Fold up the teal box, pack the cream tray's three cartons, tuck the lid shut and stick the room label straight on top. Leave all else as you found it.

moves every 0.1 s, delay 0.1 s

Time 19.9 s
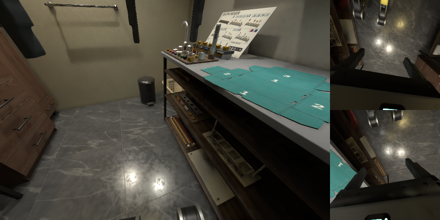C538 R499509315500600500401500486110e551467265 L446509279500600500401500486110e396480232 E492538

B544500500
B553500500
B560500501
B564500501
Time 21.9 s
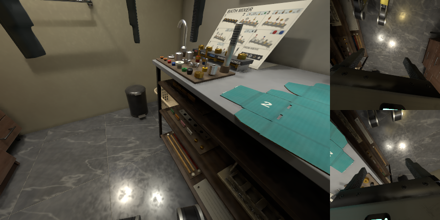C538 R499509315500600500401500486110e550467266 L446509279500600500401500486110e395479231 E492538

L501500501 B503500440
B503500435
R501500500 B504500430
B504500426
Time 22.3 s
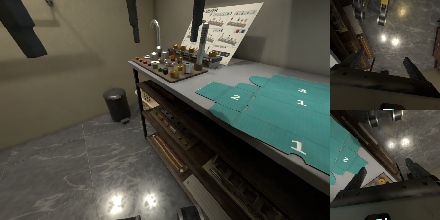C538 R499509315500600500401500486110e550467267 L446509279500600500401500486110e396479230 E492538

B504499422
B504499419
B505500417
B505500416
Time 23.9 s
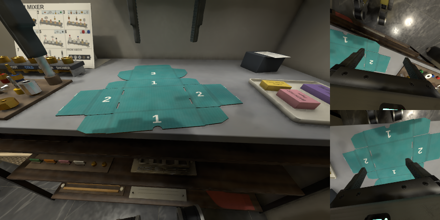C538 R500509315500600500401500486110e550467266 L446509279500600500401500486110e396479231 E492538

R499500500 B502500466
B502500474
L499500499 B501500482
R499500500 B500500490
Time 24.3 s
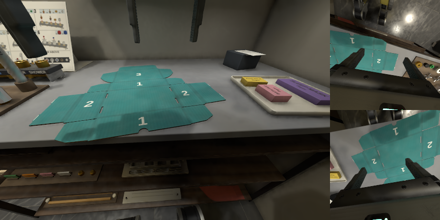C538 R499509315500600500401500486110e551467266 L446509279500600500401500486110e396479233 E492538

hold
hold
hold
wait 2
R500498500 L500498500
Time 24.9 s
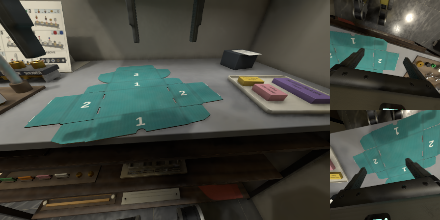C538 R499509315500600500401500486110e551467266 L446509279500600500401500486110e396479233 E492538

R500495500e500495500 L500495500e500495500
R500490500e500489500 L500490500e500489500
R500486500e500485500 L500486500e500485500
R500483500e500482500 L500483500e500482500
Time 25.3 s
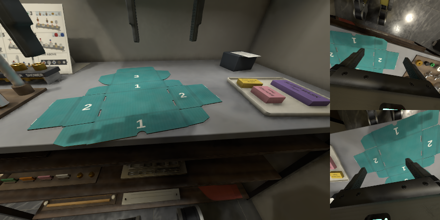C538 R499509315500600500401500486110e551468266 L446509279500600500401500486110e396480233 E492538

R500480500e500480500 L500479500e500480500
R500476500e500479500 L500476500e501478501
R500474500e499479500 L500474500e501478501
R500475500e499479500 L500475500e501478500
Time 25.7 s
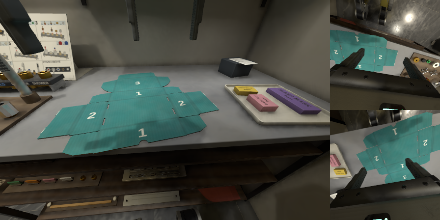C538 R499508315500600500401500486110e550468266 L446508279500600500401500486110e396480233 E492538

R500478500e500479500 L500478500e500479500
R500480500e500479500 L500480500e500479500
R500480500e500479500 L500480500e500479500
R500480500e501479500 L500481500e500479500
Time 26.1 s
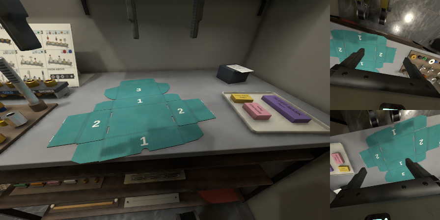C538 R499507315500600500401500486110e550468266 L446507279500600500401500486110e396480233 E492538

R500479500e500479500 L500480500e500479500
R500480500e500479500 L500480500e500479500
R500479500e500479500 L500478500e500479500
R500479500e500479500 L500479500e500479500
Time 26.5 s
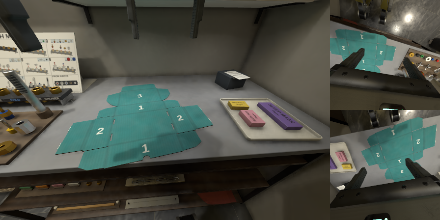C538 R499508315500600500401500486110e550468266 L446507279500600500401500486110e396480233 E492538

R500479500e500479500 L500480500e500479500
R500479500e500479500 L500479500e500479500
R500479500e500479500 L500479500e500479500
R500480500e500479500 L500480500e499480500
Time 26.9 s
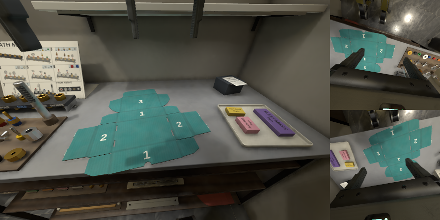C538 R499507315500600500401500486110e550468266 L446507279500600500401500486110e396480233 E492538

R500479500e500479500 L500480500e500479500
R500479500e500479500 L500479500e500479500
R500479500e500479500 L500478500e500479500
R500479500e500479500 L500478500e500479500
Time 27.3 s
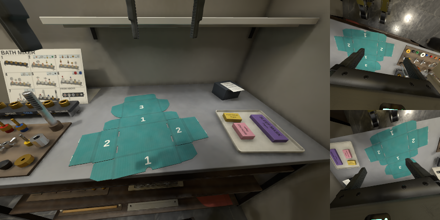C538 R499507315500600500401500486110e550468266 L446507279500600500401500486110e396480233 E492538

R500478500e500479500 L500479500e500479500
R500479500e500479500 L500479500e500479500
R500480500e500479500 L500480500e500479500
R500480500e500479500 L500479500e500479500
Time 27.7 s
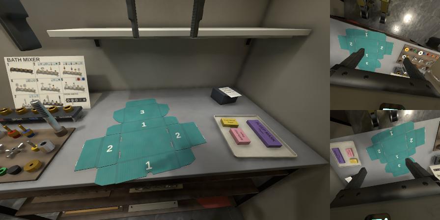C538 R499507315500600500401500486110e550468266 L446507279500600500401500486110e396480233 E492538

R500479500e500479500 L500479500e500479500
R500480500e500479500 L500480500e500479500
R500479500e500479500 L500480500e500479500
R500479500e500479500 L500480500e500479500
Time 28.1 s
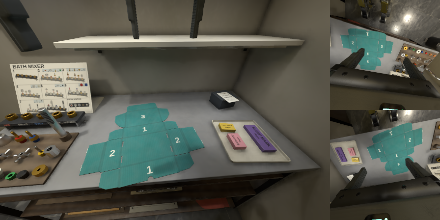C538 R499508315500600500401500486110e550468266 L446507279500600500401500486110e396480233 E492538

R500481500e501479500 L500480500e499480500
R500484500e501479500 L500483500e498481500
R500487500e501482500 L500488500e498483500
R500491500e501488500 L500492500e499489499
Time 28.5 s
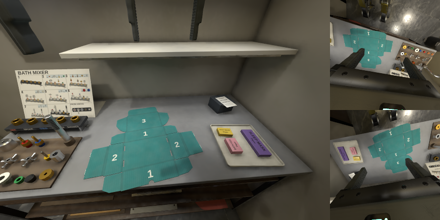C538 R499509315500600500401500486110e550468266 L446509279500600500401500486110e396480233 E492538

hold
L500498500
hold
hold
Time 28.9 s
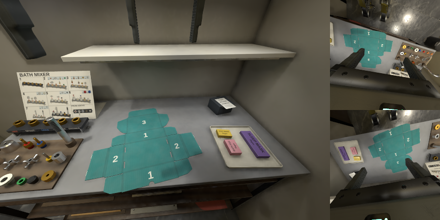C538 R499509315500600500401500486110e551467266 L446509279500600500401500485110e396479233 E492538

hold
R501521502500499501488e513504510 L503520508500499499488
R502542505500499502475e526511522 L506542515500499498476
R503552507499499503500e530518530 L508552519500499497500
R502551506499499503488e526521530 L507550519501499497488
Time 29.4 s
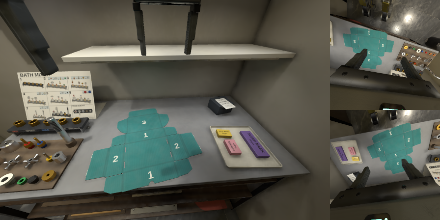C538 R500518316499600500401499485085e556469270 L447518282501600500401501485086e394482236 E492538

R502550504500498503500 L507549518501499497500e493515520
R502550505500498503488 L507550518501498498488e495515522
R502551506499499502500 L508550518501498498500e498514521
R503552505499499502488e508520520 L508550518501499497488e501512520
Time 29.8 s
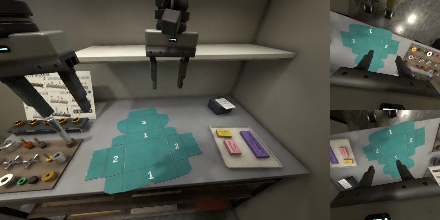C538 R500540318494600499402494482061e564477280 L450540290505600501402505483062e392488243 E492538

R503551505500499503500e510523521 L507550518500499497500e502513521
R503550505500499503488e510527523 L507549518501499497488e503514523
R502550505499499503500 L507549518501498497500e505515524
R502550505500498503487e505527520 L507550518501498497488e507515525
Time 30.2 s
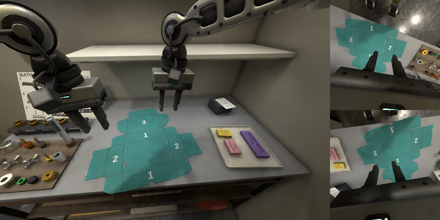C538 R502562320491600498402491481037e568486289 L453561298509600502402509481038e392493253 E492538

R502551506500498502500e506532521 L507550518
R502551506500499502488e506535521 L508549518501499498488e507524527
R502551506499499503500 L508549518501499497500e505530526
R502550505500498503488e505536515 L507550518501499497486e503537524
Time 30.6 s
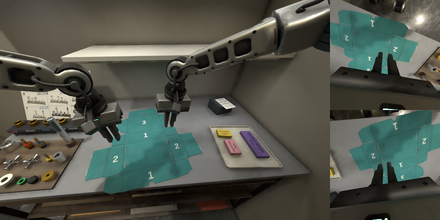C538 R502584322488599497403487479012e569500298 L456583305512599502403512479014e396501264 E492538

R503550505500498503500e504538514 L507550518501499497500
R503551504e503542513 L507550517501498497500
R502551503500500501500 L504551512e507535517
R500549501500500501500e497537508 L502551506e503539512
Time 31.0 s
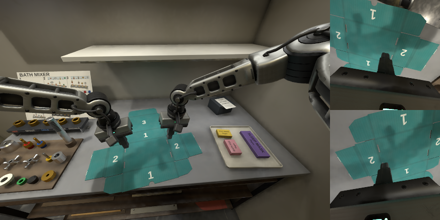C538 R503606324484599496404483477000e571516304 L459604313516599503404517478000e399515274 E492538

R499537501e499532505 L500541502
R500525500 L500528501
R501516500 L500517500
R500511500 L500512500
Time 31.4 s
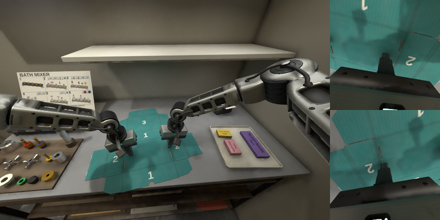C538 R503622325483598496404482477000e570529307 L460622314517599504404517477000e401528279 E492538

R500508500 L500508500
hold
hold
R503506505499501500500 L502506506499501500500
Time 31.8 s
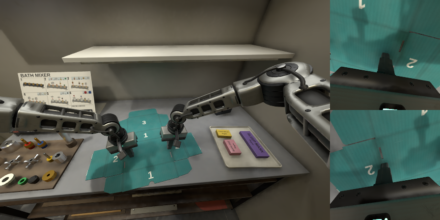C538 R503624325483598496404483477000e569530308 L460624315517599505404517477000e401530280 E492538

R506505509500502500500 L505504512499502500500
R509505515500503500500 L508504520500503499500
R511505517500504500500 L509505523500504499500
R512505518500504500500 L509505524500504499500
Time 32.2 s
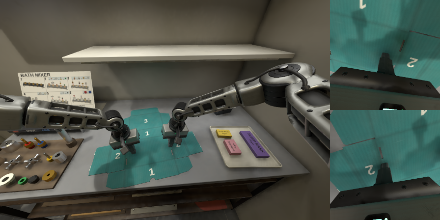C538 R505624329483598497404482480000e571531307 L462623320517599503403517480000e404531281 E492538

R512505518500504499500 L509505524500504500500
R511505516500504499500 L509505521501504500500
R509505513500503500500 L507505517
R506505508 L505505511500502499500
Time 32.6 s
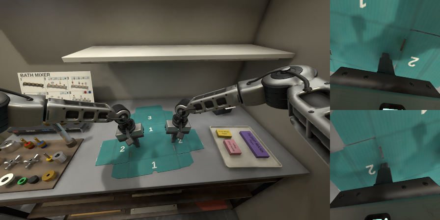C538 R509623335483598498403483485000e572532307 L465624328517599503402517486000e409534285 E492538

R503504504 L502503505
R502496502 L501496501
R504488503500500499500 L499488502500500500500
R511488513500500497500 L485488509500499502500
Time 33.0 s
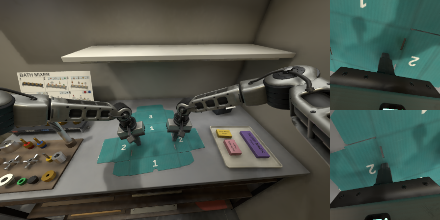C538 R511622336483598498403483486000e573532306 L466622330517599502402517487000e411534285 E492538

R518494523501500495500 L469494516500500505500
R522500529501500494500 L460499521500500506500
R522501530501500494500 L459501521499500506500
R523500530501500494500 L460500521499500506500
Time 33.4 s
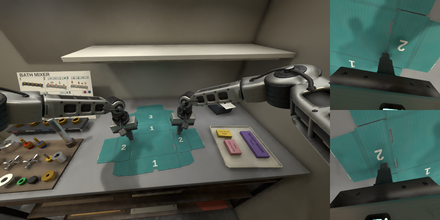C538 R518620346490599498402490486000e573531306 L453620336510599502402510486000e409533284 E492538

R523500530501500494500 L460501521499500506500
R523501530501500494500 L460501521499500506500
R521501527501500495500 L463501519499500505500
R514500517 L477500512500500503500
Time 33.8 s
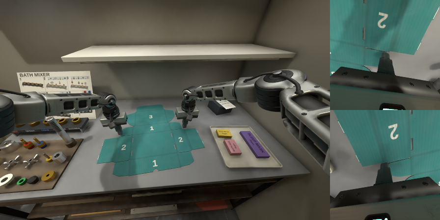C538 R528620359498600500401498486000e570534307 L436620345502600500401502486000e409536284 E492538

R505500506500500499500
hold
L500500500
hold
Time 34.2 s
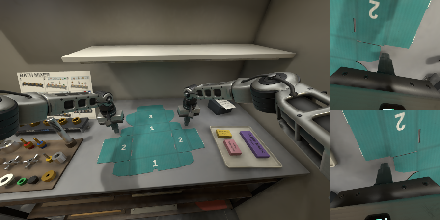C538 R530620361500600500401500486000e568536307 L432620347500600500401500486000e410537284 E492538

L497500497500499501500
R499501500 L496501494500498501500
R496505501500499500500 L497505495500498500500e497496498
R492509502500497500500 L500509498e502501501
R493510501 L503510500
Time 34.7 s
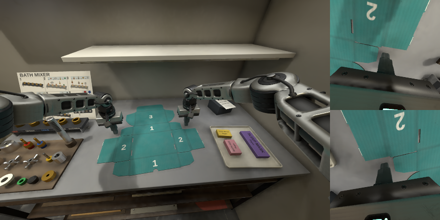C538 R530621362500600500401500485000e567536308 L430621346500600500401500484000e409536284 E492538

R495509500 L503509501
R496505500 L504505501
R495502499 L505502501
R495500499e495496501 L506500501
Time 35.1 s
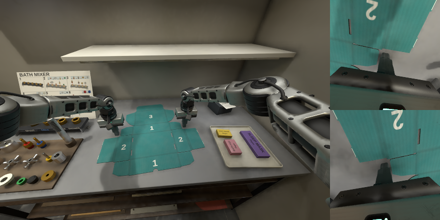C538 R527624362500600500401500483000e564539308 L432624346500600500401500484000e410538285 E492538

R496500499 L505500501
hold
R499499500 L501499500
R499495500 L501495500
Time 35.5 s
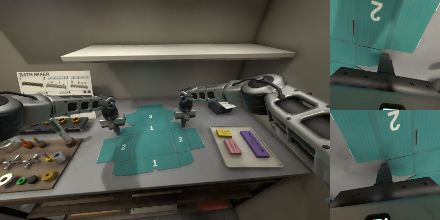C538 R526624361500600500401500483000e563538308 L433624346500600500401500484000e411538285 E492538

R498491500 L501491500
R497487499 L503487500
R495484499 L505484501500499499500
R493482499500503502500 L508482501500497498500
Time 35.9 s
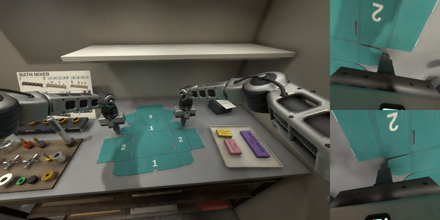C538 R525621361500600500401500483000e563536308 L434621346499600500401499484000e411536285 E492538

R490483498499506504500 L510482501501495496500
R488485497499508506500 L513485501501492494500
R486486497498509507500 L514487501500491493500
R487491497498509507500 L513491501500492492500
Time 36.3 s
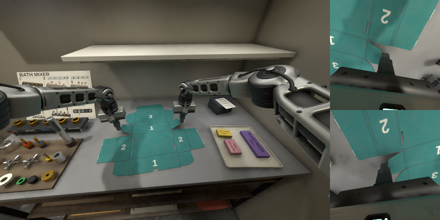C538 R522613361496600500401496490000e565532308 L437613347504600501403504477000e409532284 E492538

R493495498498508508500 L508495500500492491500
R508496500497508511500 L493496498500492489500
R522497502496508513500 L478497496500491487500
R525509504496507513500 L475509495501493486500
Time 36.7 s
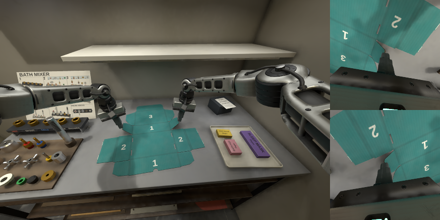C538 R520610360483599497401483503000e570531307 L439610346517599502408517465000e405532282 E492538

R518524503497504513500 L481523496502496487500
R508532502498502510500 L492532499501499490500
R499530500499500507500 L501530501501500493500
R493519499 L507519501
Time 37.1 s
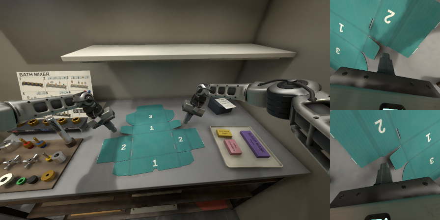C538 R528618361466594494406466511000e578540304 L431617345534594506415533460000e397540276 E492538

R491506498 L508506501
R488491498501499500500 L513492502501502500500
R483484497501497500500 L517484503501504501500e505487504
R479480498502495500500 L521480504502505501500
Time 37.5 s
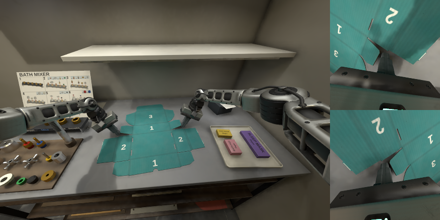C538 R524621360463593494407463510000e576543305 L435621346537593506415536461000e399543277 E492538

R473482496502493500500 L527482505502506500500
R471487496502493500500 L529487506503506500500
R468492495503493501500 L531491506503507500500
R468500495503493501500 L532500506503508501500
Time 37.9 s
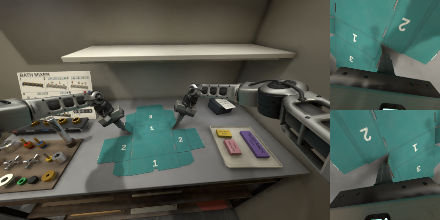C538 R514614359463593494407463500000e572540306 L445614348537593506412537469000e403539280 E492538

R468507495503492501500e477503505 L532508506503508501500
R474515497503492501500 L526515505503507500500
R480518498503493500500 L519518504503506500500
R488517498 L512517502502504500500
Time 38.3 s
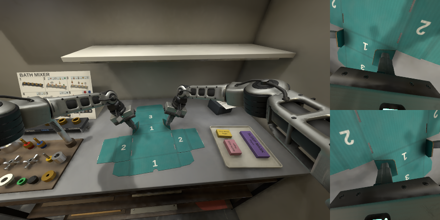C538 R501616357463593494408462488000e563541308 L458617350537593506409537481000e411542284 E492538

R493514499 L507514501
R498510500 L503509501
R500503500 L500503500
R505485501 L495485499
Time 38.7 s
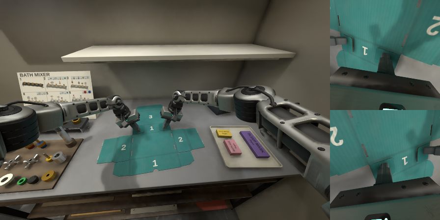C538 R497622357463593494408463485000e559545308 L461622351537593506408537485000e414545286 E492538

R512466502 L488466498
R523454504 L477455497e478470492
R531458501 L470458492500500501500e474472488
R537474488501500496500 L469474477499500505500
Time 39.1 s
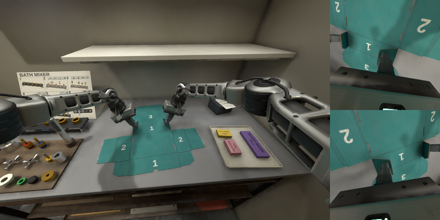C538 R502610358463593494408463485000e566538308 L457610350537593507409537485000e408538284 E492538

R539490471501500491500 L473489460498500509500
R537500460501500489500 L477500450498500511500
R534504457502500489500e531478484 L481504448498500511500e474481476
R529509455501500489500e525481485 L486509448497500510500e481485480
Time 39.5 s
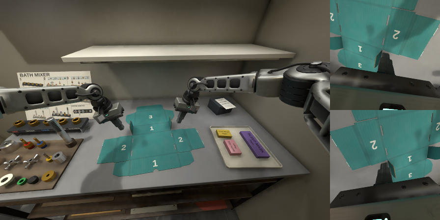C538 R518604348473596496405473484000e582528303 L445604336526596505405527484000e395529274 E492538

R526513453501500490500 L491513448498500510500e485488482
R523515453501500491500e522499487 L493515448498500510500e487493484
R522517454501499491500e519506489 L494517450498500509500e488504486
R518527465501500490500e510516496 L493527461498500509500e495513496
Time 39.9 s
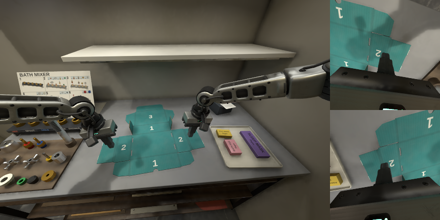C538 R530608328487599499402487484000e593522296 L440608313512599503402512484000e388523266 E492538

R514536478501500490500e499520504 L493536474498500509500e501519504
R508526490500500494500 L496526488498500506500e504515507
R502510497 L499510496
hold
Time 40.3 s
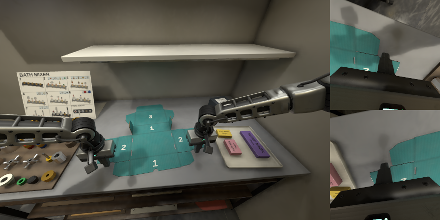C538 R536620317500600500401500484000e595529296 L438620301500600500401500483000e386529265 E492538

R500500500
R500501500
R500504499 L502504499
R499508498 L503508497
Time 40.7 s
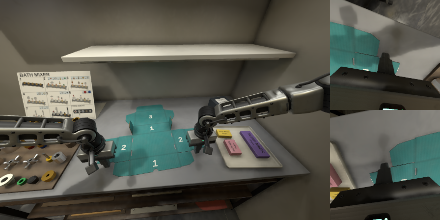C538 R536621317500600500401500484000e594529296 L438620301500600500401500483000e386529265 E492538

R498509498 L503510497
R497508499e497510502 L503509499
R496505499e499510501 L503506501
R496502499e498509501 L504502501
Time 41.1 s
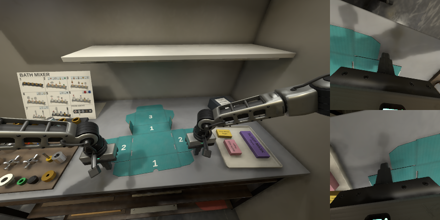C538 R535624317500600500401500483000e594531297 L439624300500600500401500483000e387531267 E492538

R495500499e499504501 L505500501
R495500500500499500500 L505500501
R497499500
L501499500
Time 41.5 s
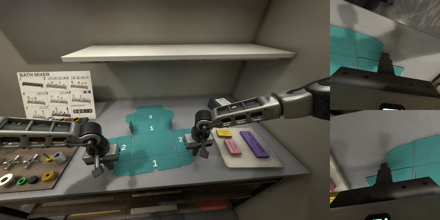C538 R533624317500600500401500483000e593533298 L441624301500600500401500483000e389532268 E492538

R499495499 L501495500
R499491499 L501491500
R497486500 L503486500
R495484500 L505483501
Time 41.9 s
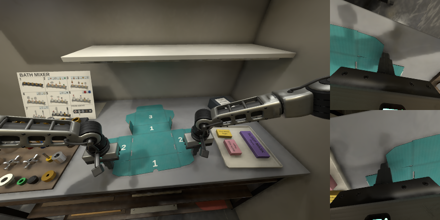C538 R533622316500600500401500483000e593533297 L441623301500600500401500483000e389531268 E492538

R492482499500503502500 L507482501500497498500
R490483498499506504500 L510483501501494496500
R488484497499508506500 L513484502501492494500
R486486497498509507500 L514486502501491493500
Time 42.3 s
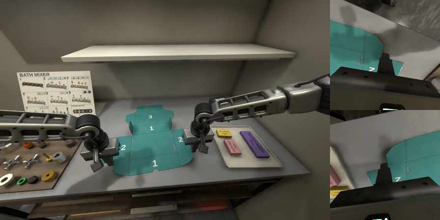C538 R531615316498600500401498487000e594530297 L444615301502600500402502479000e388528267 E492538

R488490497498509508500 L513491502500491492500
R493494498498508508500 L507495501500492491500
R508495501497509510500 L492495498501492489500
R522497503496509513500 L479496496501491487500
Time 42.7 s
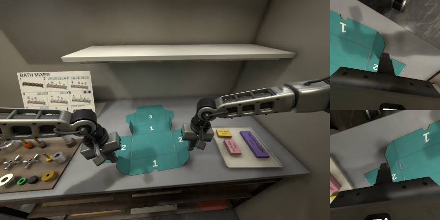C538 R526611315488599498401488499000e597529295 L448611302512599502406512468000e386528264 E492538

R525508503496506514500 L476509495501493486500
R518523502497503513500 L482524496501497487500
R507532502498502510500 L492532498501499490500
R499531500499501506500 L501530500501499493500e501511502
